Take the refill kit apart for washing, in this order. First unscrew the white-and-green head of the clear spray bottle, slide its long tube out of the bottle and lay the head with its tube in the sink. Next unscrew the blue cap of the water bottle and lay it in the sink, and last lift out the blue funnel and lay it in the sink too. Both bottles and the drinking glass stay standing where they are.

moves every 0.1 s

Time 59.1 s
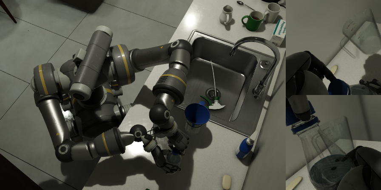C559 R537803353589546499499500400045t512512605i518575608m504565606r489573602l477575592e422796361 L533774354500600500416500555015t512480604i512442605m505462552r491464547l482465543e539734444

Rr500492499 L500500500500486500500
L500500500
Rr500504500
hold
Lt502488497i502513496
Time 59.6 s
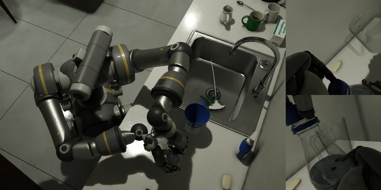C559 R537803353589546497497500400045t512512605i518575608m504565606r489573602l477575592e423796361 L533774354500600500412500548015t512480604i512442605m505462552r491464547l482465543e539734441

Rr500497500 Lt501496499i501505499e502503499
Rr500492499 Lt500501500i500499500
Le503505497
Ri499480499r500504500 Lt500501500
Lt500501500i500499500
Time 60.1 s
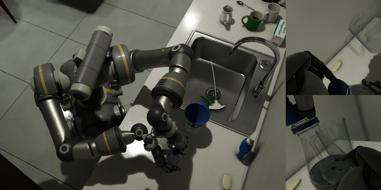C559 R537803353589546497497500400045t512512605i517575608m504565606r489571602l477575592e423796361 L533774354500600500412500548018t512482604i512439605m505462552r491464547l482465543e540736441

Lt500503500i500498500
Rr500498500 Lt500506500i500493500m500501503r500500501l500501502
Rr501492500 Lt501506500m500501505r500501503l500502503
Li501496500m500500506r500503504l501502505
Rr500503500 Lm500500505r500501505l500500503
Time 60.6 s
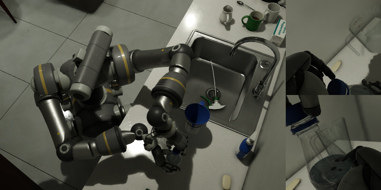C559 R537803353589546497497500400045t512512605i517575608m503565606r490569602l477575592e423796361 L533774354500600500412500548027t512488604i512433605m505463558r492466551l482467547e540736441

Lm500500505l500500503
L500500500500501500500m500501504r500500502
Rr500499500 L500500500500509500500r500500502l501501502e508507505
Rt505546486r500494500 L501501500500519501500l501500501
R502503500500497501500 L502502500501531501500r500500502
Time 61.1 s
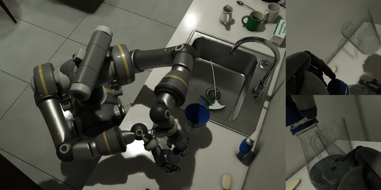C559 R537803353588547498497500400045t512512605i517575608m503565606r490570602l477575592e423796361 L533774354500600500424500565027t512488604i513433605m505463562r492466554l482467550e543739443

R502503500500494501500r500502500 L500501499500541500500
R501504500500491500500t505546485i499480499r500505500 L500500499500544500500
R501504500500488500500 L501500500500544500500
R501504500501486500500r500498500 L501501500500545500500e515524506
R502504500501486500500r500492500 L501501499500545500500
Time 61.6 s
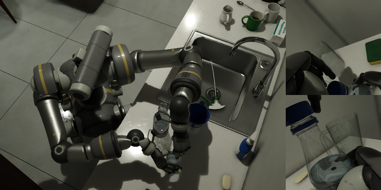C559 R537803354587547516518500402045t513512605i517575608m503565606r490572602l477575592e418795359 L533774354500600500498500600027t512488604i513433605m505463562r492466555l482467550e552750450

R502504500500486501500 L501501499500545500500
R501504500500485501500r500503500 L500500500500545500500
R501504501500485500500 L500500500500545500500
R501504501500486500500e494489496 L500501499500544500500e496511474
R501504501500486500500r500499500e496485497 L501501499500536500500
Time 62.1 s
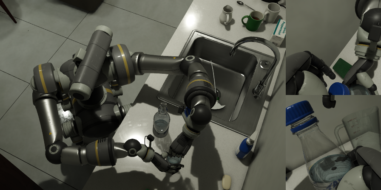C559 R537803355580547538543500410045t513512605i517575608m503565606r490573602l477575592e414791357 L533774354500600500572500569027t512488604i513433605m505463562r492466555l482467550e553757442

R501504500501486500500r500493499 L501501499500525500500
R501504501500489500500 L500499500500513500500
R501504501500492500500r500503500 L500500500500504500500
R501503500
L501501500500500500500
